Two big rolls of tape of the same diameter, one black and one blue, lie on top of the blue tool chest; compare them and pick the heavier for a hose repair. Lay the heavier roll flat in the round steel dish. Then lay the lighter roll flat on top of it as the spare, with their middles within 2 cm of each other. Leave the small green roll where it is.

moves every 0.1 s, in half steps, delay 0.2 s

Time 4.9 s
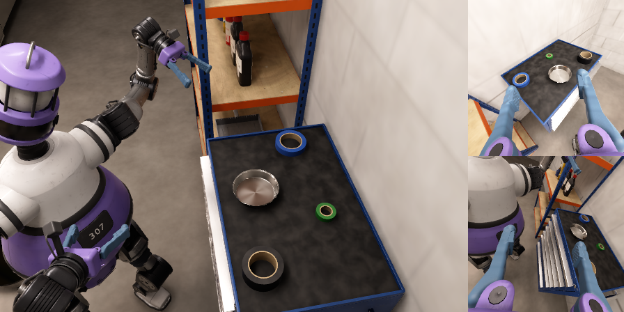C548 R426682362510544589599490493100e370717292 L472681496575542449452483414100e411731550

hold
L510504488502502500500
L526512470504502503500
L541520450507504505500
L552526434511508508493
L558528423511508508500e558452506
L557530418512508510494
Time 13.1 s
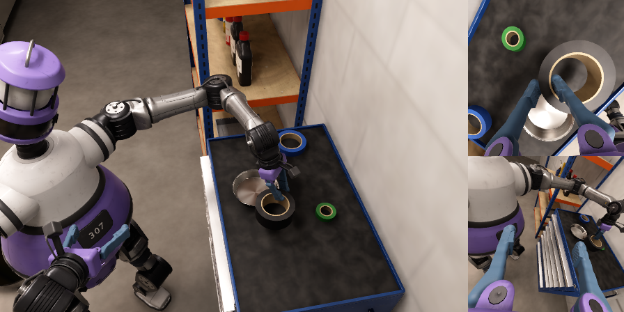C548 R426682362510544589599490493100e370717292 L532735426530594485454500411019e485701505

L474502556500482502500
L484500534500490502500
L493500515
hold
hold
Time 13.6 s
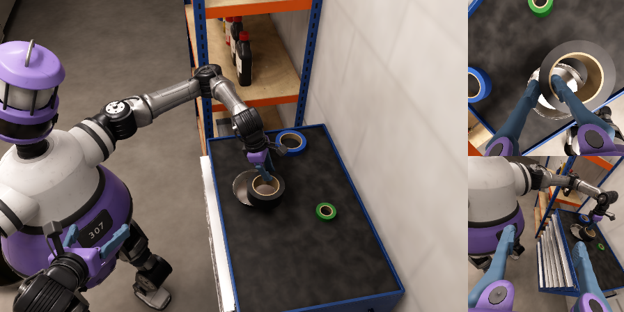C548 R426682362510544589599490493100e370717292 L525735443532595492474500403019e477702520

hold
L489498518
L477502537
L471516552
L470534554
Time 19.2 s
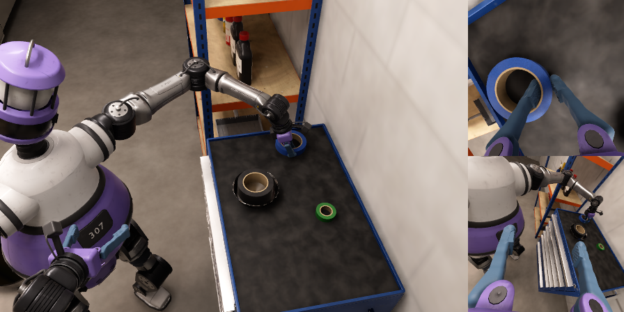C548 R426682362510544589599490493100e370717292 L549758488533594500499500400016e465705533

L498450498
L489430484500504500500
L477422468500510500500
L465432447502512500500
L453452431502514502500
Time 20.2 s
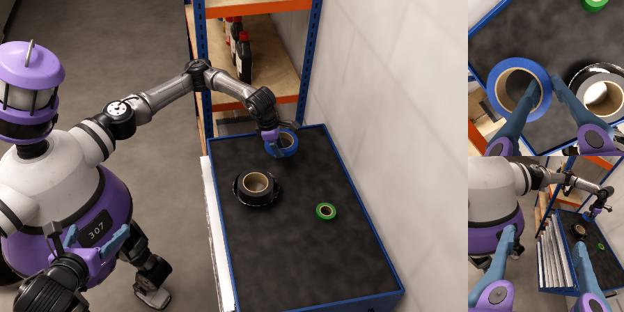C548 R426682362510544589599490493100e370717292 L532736463532594494482500402016e469704529

Re500500500 L456502436500510502500e520496477
L467500454
L482498475
L492500488500502500500
hold
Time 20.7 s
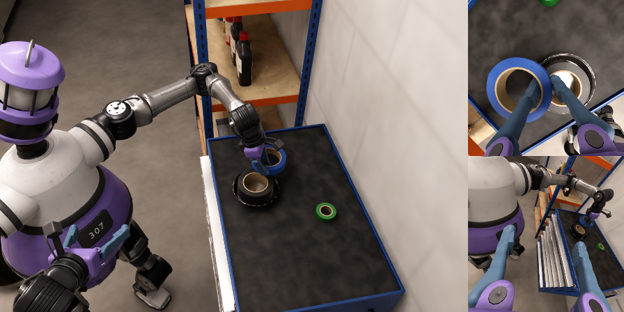C548 R426682362510544589599490493100e370717292 L522736448531595492475500403016e474704524

L500500500
hold
L498500498
L489500484
L477500468
L466502449
L461506443
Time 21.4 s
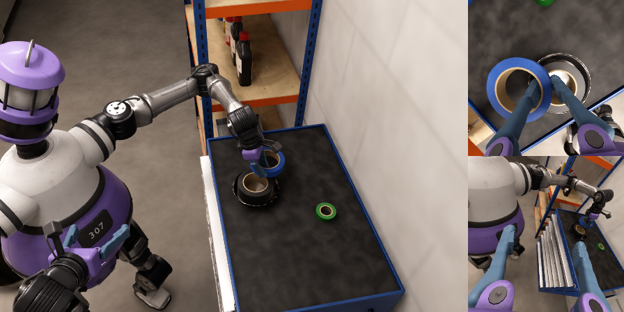C548 R426682362510544589599490493100e370717292 L520737445531595492474500403016e475704521

L468514452
L479522468
L489524484
L497520495
L498512500
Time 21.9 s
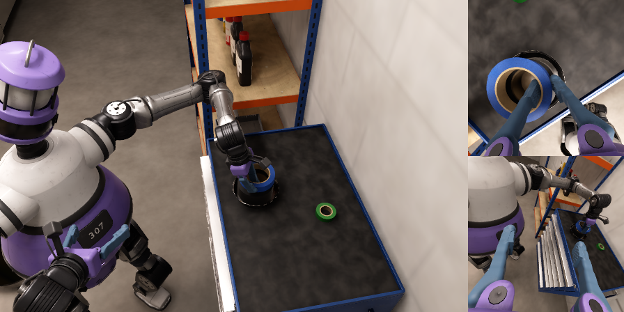C548 R426682362510544589599490493100e370717292 L512741433531595492474501403016e480706514

hold
hold
hold
L500500500
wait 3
L500500500500500500511
hold
hold
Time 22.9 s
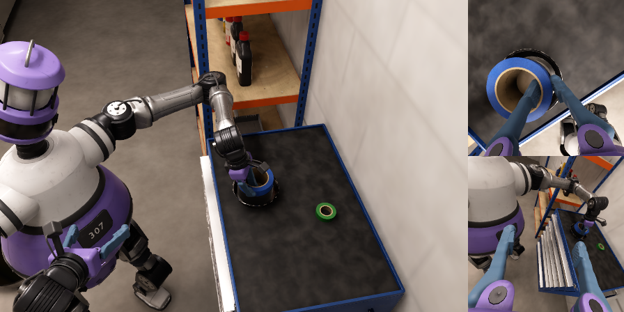C548 R426682362510544589599490493100e370717292 L512742433531595492474500403016e480706514

hold
L500492500
L500470500
L491446503500500500523
L474426508
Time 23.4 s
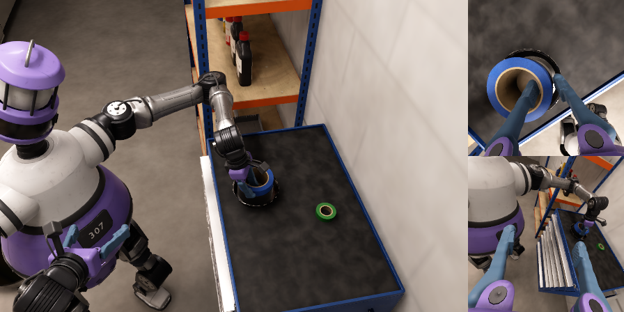C548 R426682362510544589599490493100e370717292 L512741433531595492474500403027e480705514

L453424512500500500535
L432440517
L426458520500500500516
L440474518
L461486514
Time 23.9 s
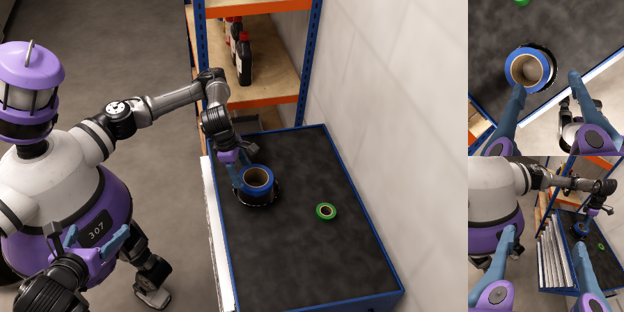C548 R426682362510544589599490493100e370717292 L500723436532594491474500403079e479701515

L481494505
hold
hold
hold
hold
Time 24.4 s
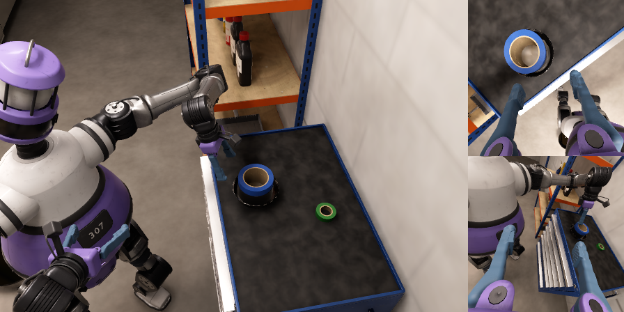C548 R426682362510544589599490493100e370717292 L492720438532594491474500403080e479700516

hold
hold
hold
hold
hold
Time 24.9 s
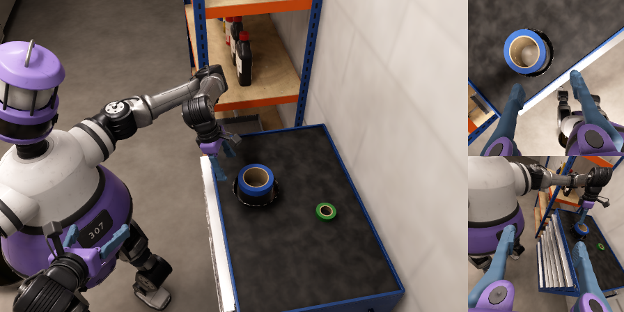C548 R426682362510544589599490493100e370717292 L492720438532594492474500403080e479700516

hold
hold
hold
hold
hold
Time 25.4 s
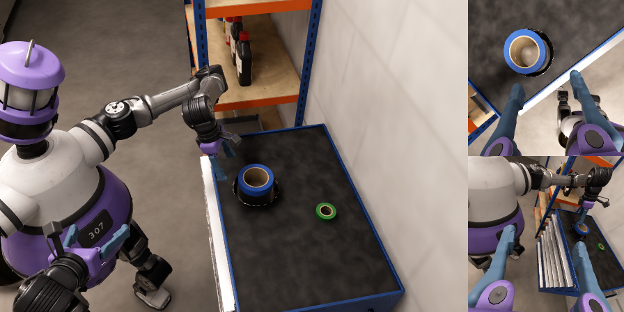C548 R426682362510544589599490493100e370717292 L492720438532594492474500403080e479700516

done
